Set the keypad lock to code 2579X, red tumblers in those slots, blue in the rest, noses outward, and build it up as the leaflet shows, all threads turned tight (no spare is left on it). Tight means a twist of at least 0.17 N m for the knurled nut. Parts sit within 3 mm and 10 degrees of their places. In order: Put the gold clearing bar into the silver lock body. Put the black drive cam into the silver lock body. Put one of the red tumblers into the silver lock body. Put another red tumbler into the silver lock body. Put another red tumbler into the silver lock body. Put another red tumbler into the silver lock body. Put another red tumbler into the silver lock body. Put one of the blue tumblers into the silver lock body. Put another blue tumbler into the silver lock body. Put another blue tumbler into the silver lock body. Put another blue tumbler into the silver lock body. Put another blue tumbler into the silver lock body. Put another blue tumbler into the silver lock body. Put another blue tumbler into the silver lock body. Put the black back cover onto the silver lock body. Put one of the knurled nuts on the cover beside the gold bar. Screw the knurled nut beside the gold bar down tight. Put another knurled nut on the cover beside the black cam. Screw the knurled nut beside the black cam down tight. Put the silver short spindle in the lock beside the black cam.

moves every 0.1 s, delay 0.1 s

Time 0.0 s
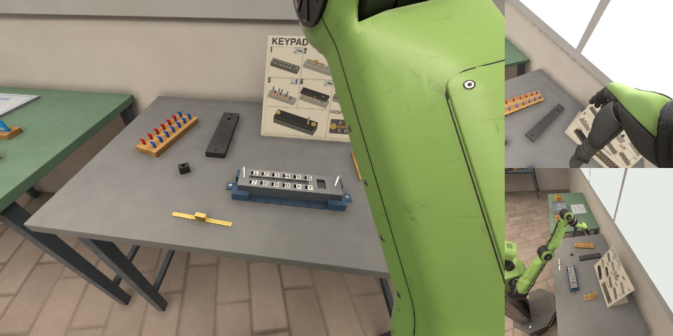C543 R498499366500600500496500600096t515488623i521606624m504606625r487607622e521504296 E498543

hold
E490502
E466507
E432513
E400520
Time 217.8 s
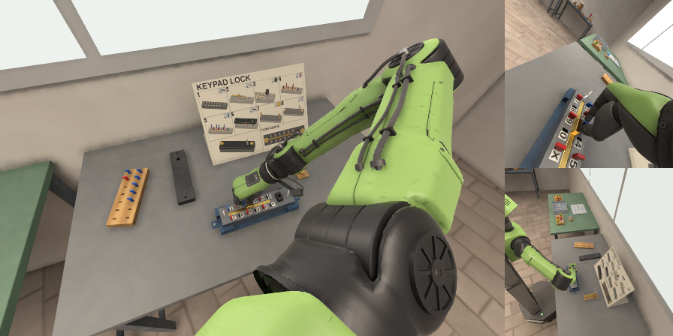C552 R495651332486598512405490471000t515538624i516559625m506544565r490542557e573551337 E454552

Rt501494501
hold
hold
R500496500t501495502e500496500
R501488500e500488500
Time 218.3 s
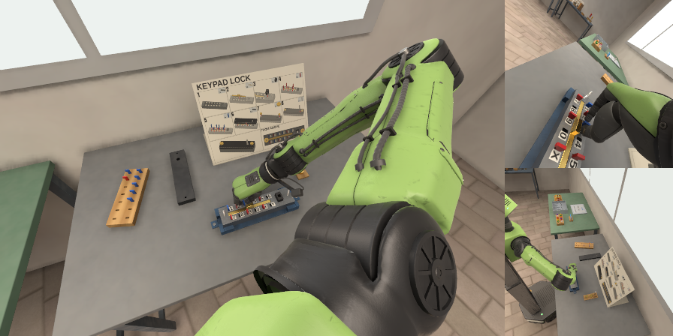C552 R495651332486598512405490471001t515536624i516559625m506544565r490542557e573551337 E454552

R501480500t500498500m500500502r500499502e500480500
R500477500t499502499m500498504r500499505e500477500
R500480499m500498504r500499506e500480500
R500488500m500499504r500499505e500488500
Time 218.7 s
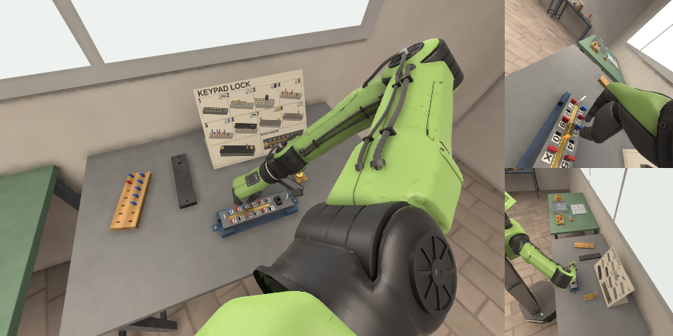C552 R495651332486598512405490471005t516532625i516560625m506544567r490541560e573551337 E454552

Rt500501500r500500504
R500500500m500500502r500500502
Rm500500502r500500501
Rm500500502
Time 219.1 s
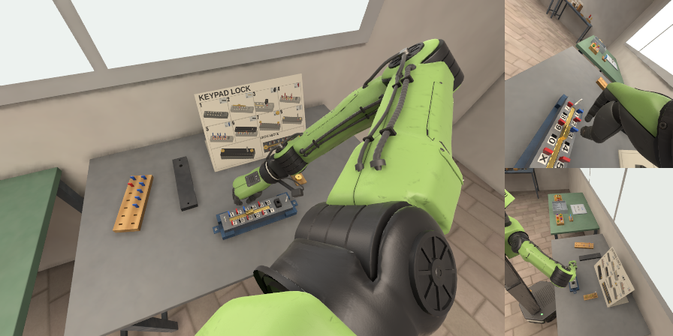C552 R495651332486598512405490471003t515533624i516560625m506542571r490540565e573552337 E454552

hold
R500499505501498500500t500499500i500501500m500501502
R501499515503495500500
R503499526504492501500
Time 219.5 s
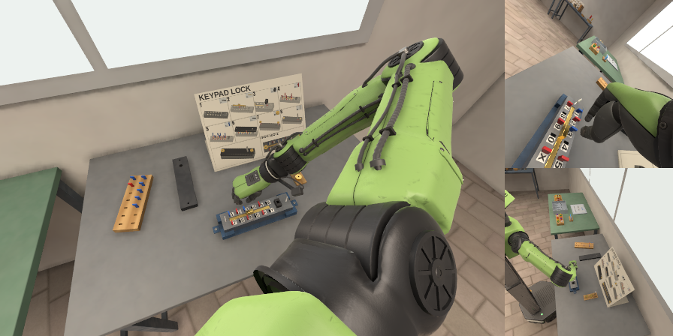C552 R495651333486598513405490469003t515533624i516560625m506543574r490540566e572551337 E454552

R506498535506488501500
R511498536507484501500
R514499531506483501500
R517502523504483501500
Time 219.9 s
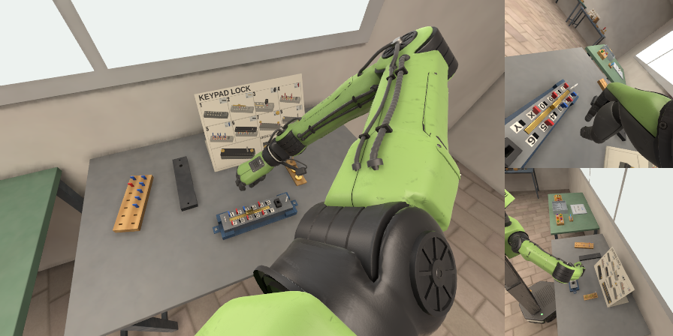C552 R498650347481597518413492451004t515533624i516561625m506543574r490540566e569548339 E454552

R520504517503483501500
R523507510502482501500
R525508503502482502500
R524509498501484502500
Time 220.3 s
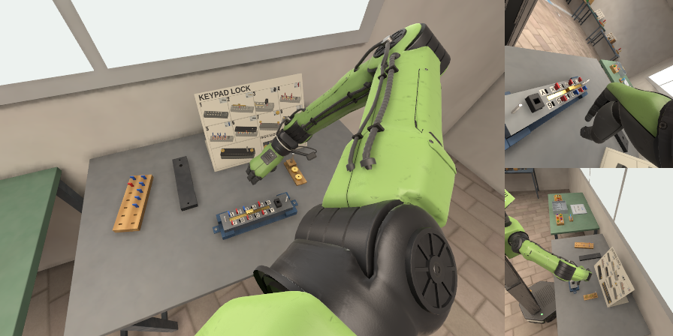C552 R507652353474595516429493430004t515533624i516561625m506543574r490540566e566547340 E454552

R520508496500488501500
R513505496499493500500
R506502498500497500500
hold
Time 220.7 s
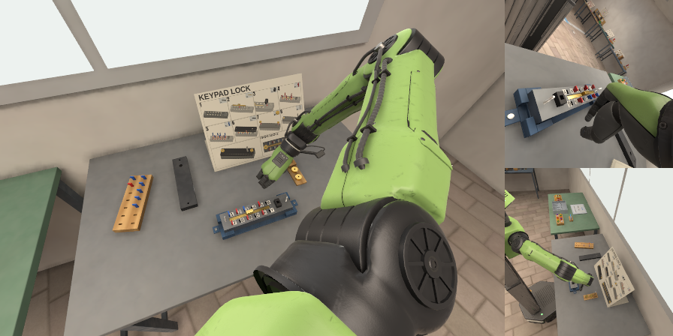C552 R514655352470595511441491420004t515533624i516561625m506543574r490540566e565549341 E454552

hold
hold
B501500503
B504500511
R499500500 B508500524
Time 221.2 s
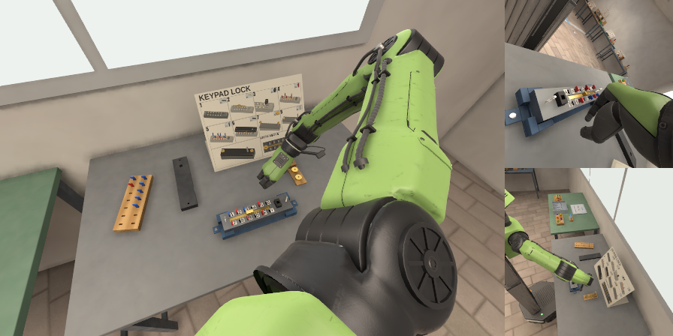C552 R514655352470595512441491420004t515533624i516561625m506543574r490540566e565549341 E454552

B512500538
R497500501 B515501550
R497500500 B519501559
B522501566
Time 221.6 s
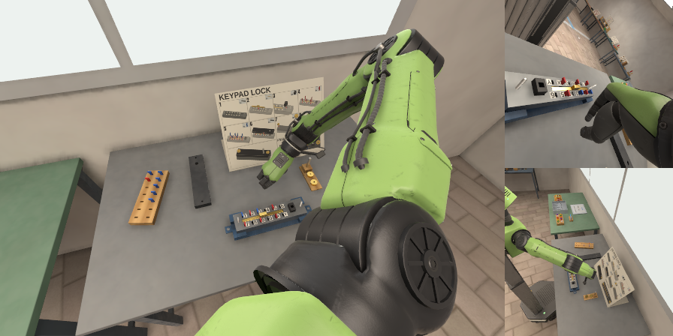C552 R514655352470595512441491420004t515533624i516561625m506543574r490540566e565549341 E454552

B524502572
B525502578
B525502579
B525502577
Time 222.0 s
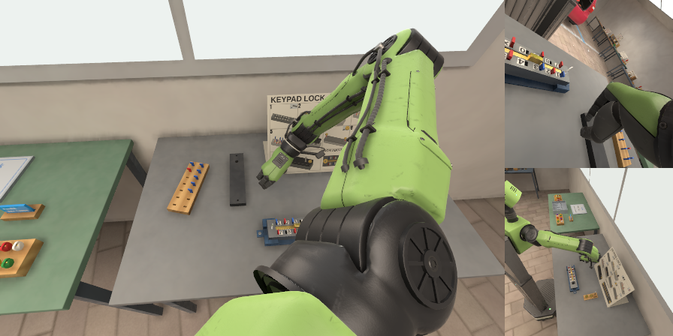C552 R514655352470595512441491420004t515533624i516561625m506543574r490540566e565549341 E454552

R499499499 B525502576
B523502571
B521502564
B518501555
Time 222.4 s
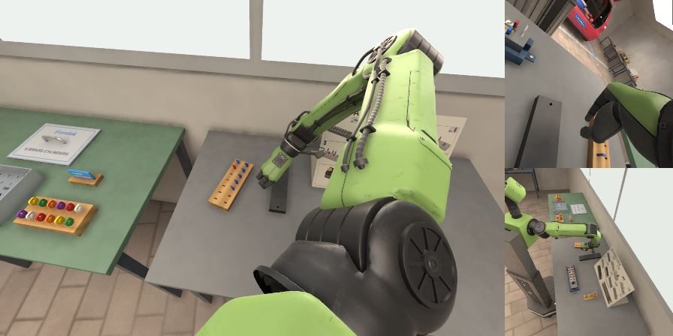C552 R514655352470595512441491420004t515533624i516561625m506543574r490540566e565549340 E454552

R502500499 B515501544
B511501533
B507501522
hold
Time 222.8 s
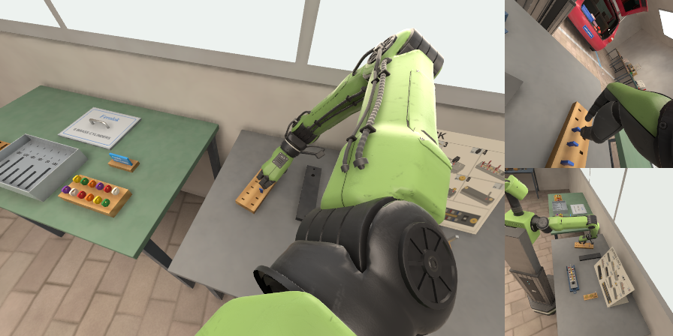C552 R514655352471595512441491420004t515533624i516561625m506543574r490540566e564549341 E454552

hold
R502500499
R501500500
hold
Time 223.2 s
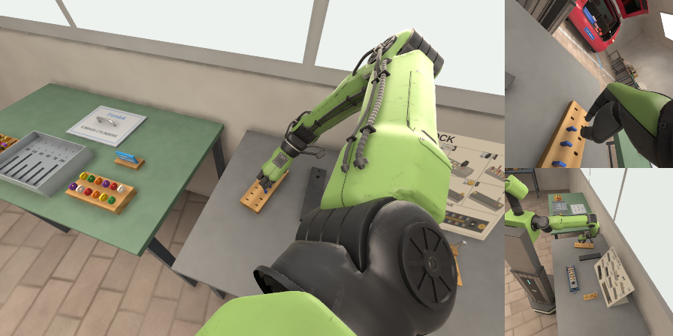C552 R514655352470595512441491420004t515533624i516561625m506543574r490540566e565549341 E454552

hold
hold
hold
R499499499 B500500500
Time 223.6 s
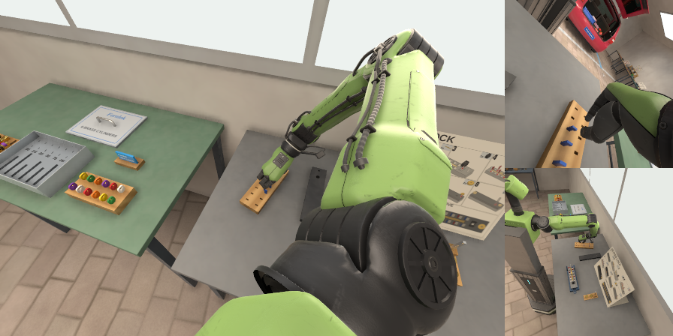C552 R514655352470595512441491420004t515533624i516561625m506543574r490540566e565549341 E454552

R498498499
hold
R499499500
hold
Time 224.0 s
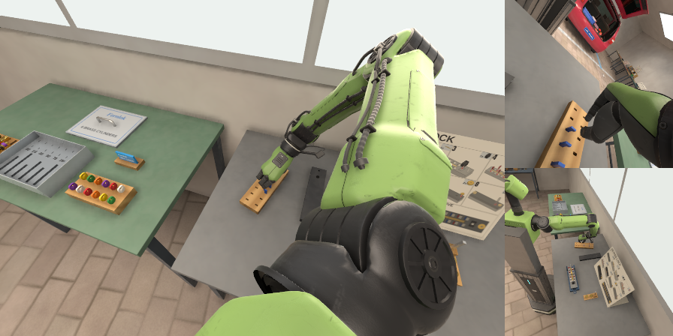C552 R514655352470595512441491420004t515533624i516561625m506543574r490540566e565549341 E454552

hold
hold
R500505500e500505500
R500513500e500513500
R500521500e500520500
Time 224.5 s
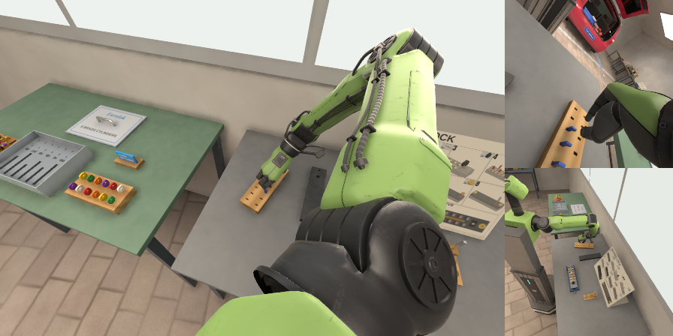C552 R514655352470595512441491420004t515533624i516561625m506543574r490540566e565548341 E454552

R500523500e499523500
R499520500e499521500
R499513500e499513500
hold
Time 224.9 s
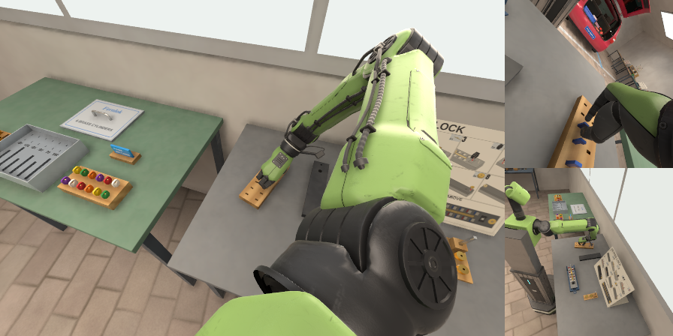C552 R513655352470595512441491420004t515533624i516561625m506543574r490540566e565548341 E454552

hold
hold
hold
Rt500504500i500497500
Rt500506500i500496500
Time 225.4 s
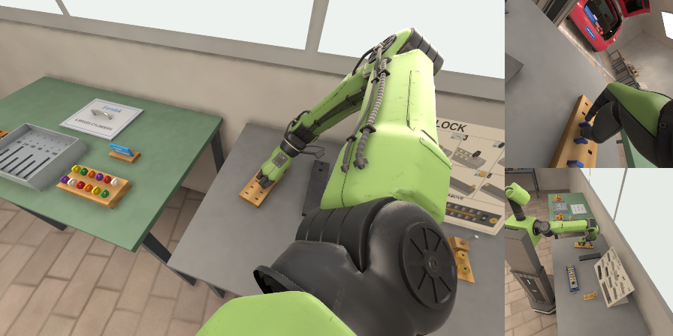C552 R513655352470595512441491420004t515533624i516561625m506543574r490540566e565549341 E454552

Ri500495500
Rt500505500i500495500
Rt500505500i501495500
Rt500501500
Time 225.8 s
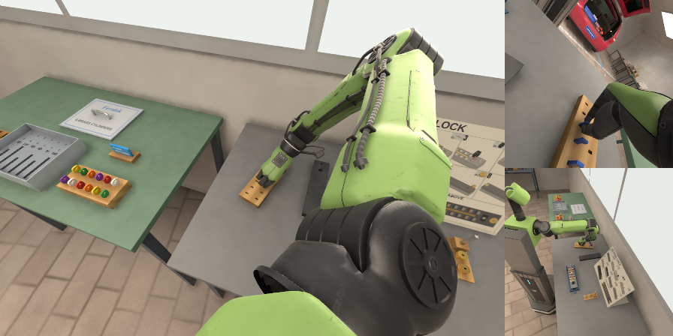C552 R513655352470595512441491420000t515538625i516556626m506543574r490540566e565549341 E454552

Rt501505498i501495498m500500499r500500499
Rt501507497i501493497m500500497r500500497
Rt501508497
Rt501509497i501492497m500500497r500500497
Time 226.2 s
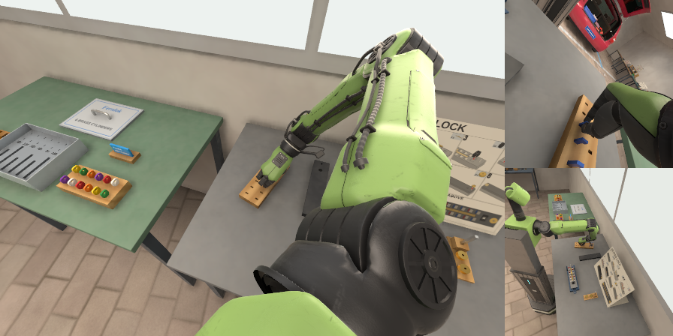C552 R513655352470595512441491420000t515539624i517554626m506543573r490540564e565549341 E454552

Rm500500497r500500497
Rt501508498m500500497
Rm500500497r500500497
R500499500
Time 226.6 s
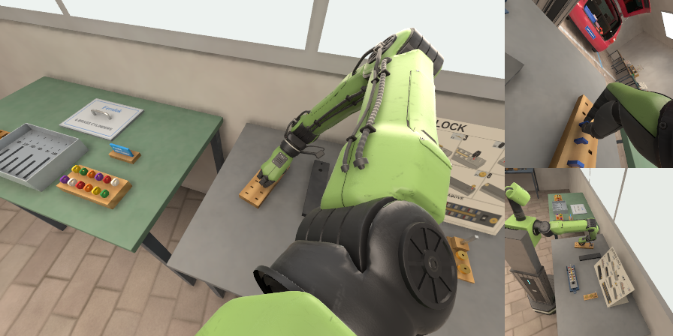C552 R513655352470595512441491420000t515540624i516554625m506543569r490540561e565549341 E454552

R500495500m500500497r500501498e500496500
R500487500e500488500
R500479499e500480500
R500474499m500501499r499501499e500477500
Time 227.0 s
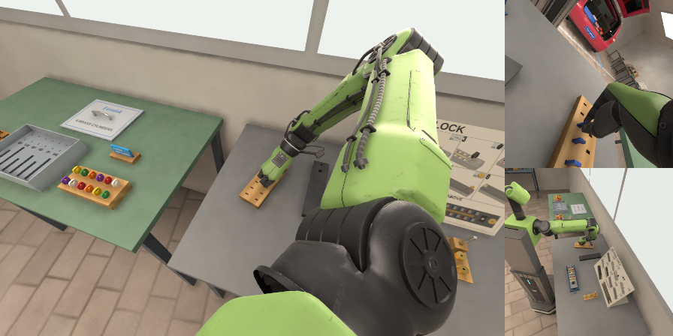C552 R513655352470595512441491420000t515540625i516554625m507544566r490541558e565548341 E454552

R500472499e500476500
R501474499e500477500
R501479499e500478500
R501488499e500486500
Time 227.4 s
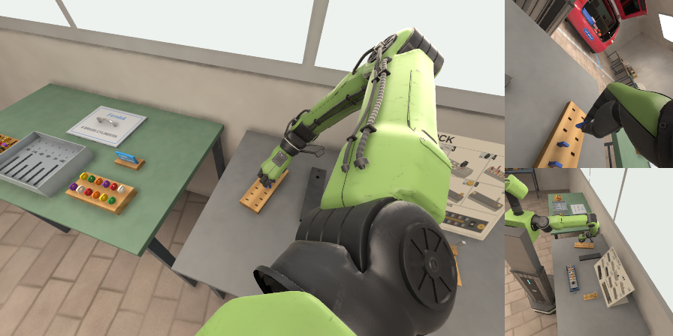C552 R513654352470595511441490420000t515540625i516554625m507545565r489542557e565549341 E454552

hold
hold
hold
hold
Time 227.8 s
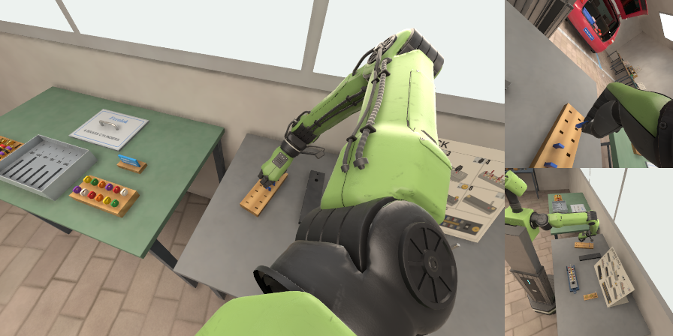C552 R514655352470595512441491420000t515540625i516554625m507545565r489542557e565549341 E454552

R499500499
R495501494500503500500
R490503489500507500500
R484505483501512499500
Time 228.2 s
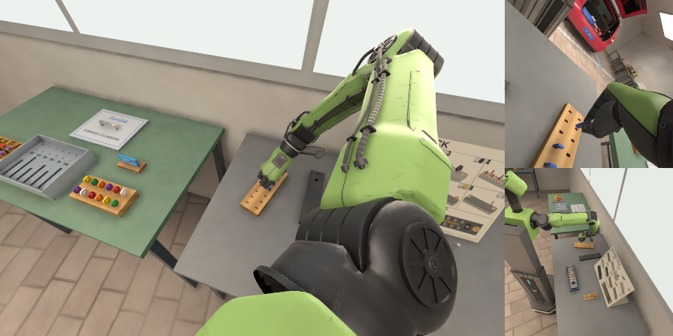C552 R513655351471595512439491421000t515540625i516554625m507545565r489542557e566549341 E454552

R479504478501515499500
R476501474501517500500
R477498474500518501500
R478494475500517501500
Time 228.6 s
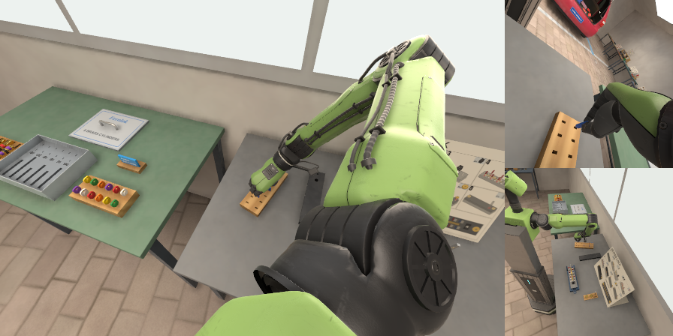C552 R506657344474595518427493432000t515540625i516554625m507545565r489542557e570551338 E454552

R480491476500516501500
R484490479500514501500
R489491485499510501500
R495495492499505501500
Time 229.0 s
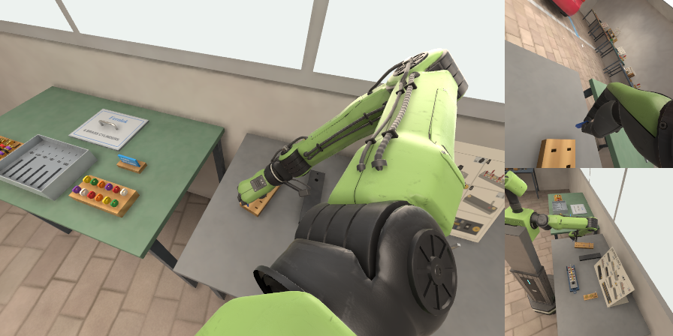C552 R497653333479595524411492454000t515540625i516554625m507545565r489542557e576555335 E454552

hold
hold
R500500501
hold
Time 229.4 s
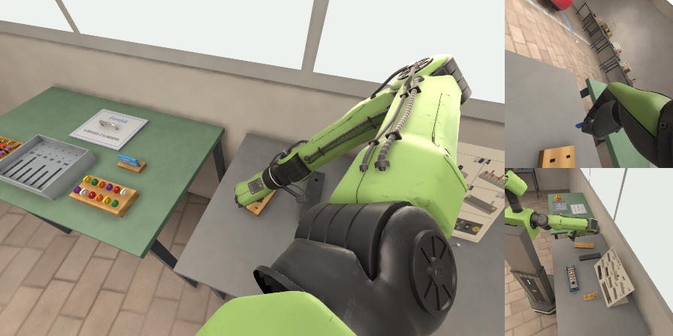C552 R496652331479595524410491458000t515540625i516554625m507545565r489542557e577556334 E454552

hold
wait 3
B499500497
B498500490
B495500478
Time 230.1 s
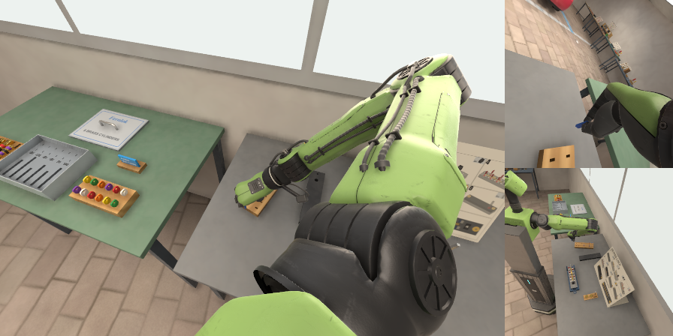C552 R496652331479595524410491458000t515540625i516554625m507545565r489542557e578556334 E454552

B493500466
B490500455
B488501445
B486501437
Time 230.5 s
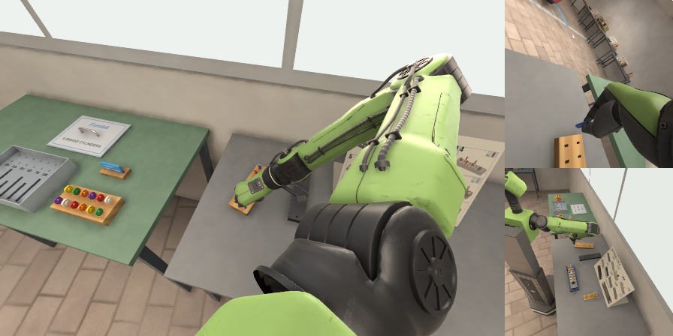C552 R496652331479595524410491458000t515540625i516554625m507545565r489542557e578556334 E454552

B485501431
B484501426
B483501422
B483501420
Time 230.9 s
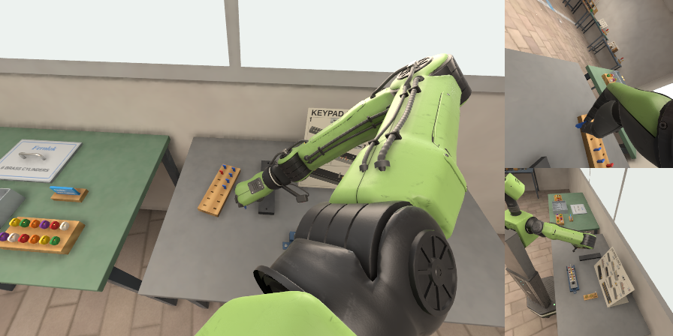C552 R496652331479595524410491458000t515540625i516554625m507545565r489542557e577556334 E454552

R500500499 B482501419
B483501420
R500500499500501499500 B483501424
B485501430
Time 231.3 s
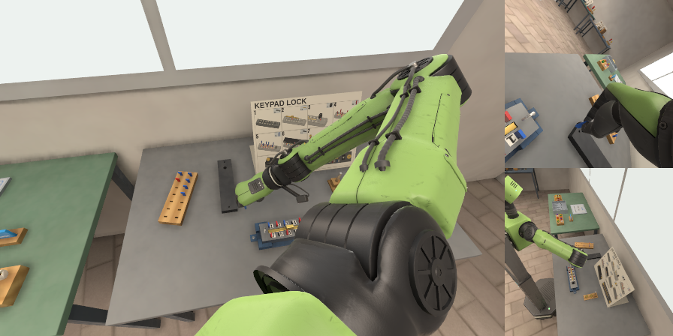C552 R496652331479595524410491458000t515540625i516554625m507545565r489542557e577556334 E454552

B486501437
B488501444
B490501454
Rt502509497i501492498 B492501464
